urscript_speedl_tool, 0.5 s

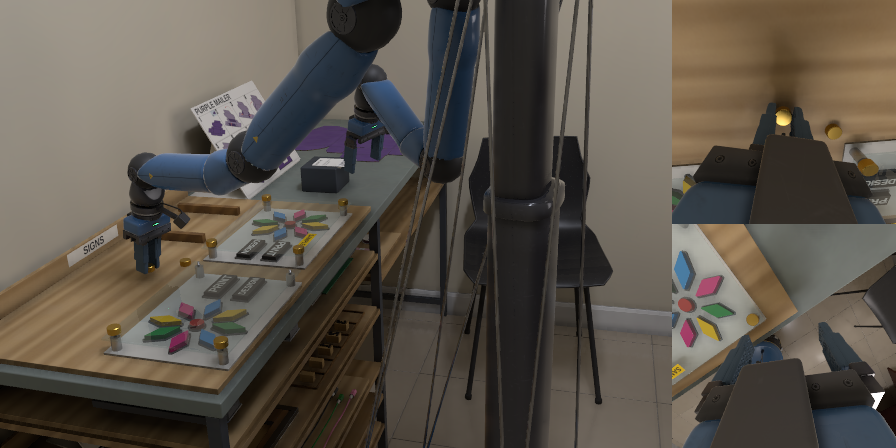R 39 561 1956, -12 97 22, 67 -9 74, 94. L -450 668 1598, -14 98 10, 55 0 84, 24. Base. Camera 1533, -2 35 94, 100 5 0

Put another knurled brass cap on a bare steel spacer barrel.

speedl(in_tool([0.000, 0.000, 0.000, 0.00, 0.00, 0.00]), a=5) # right
rq_move(0) # right
speedl(in_tool([-0.132, 0.066, -0.112, 0.00, 0.00, 0.00]), a=5) # left
rq_move(212) # left
set_base([0.000, 0.000, 0.000])
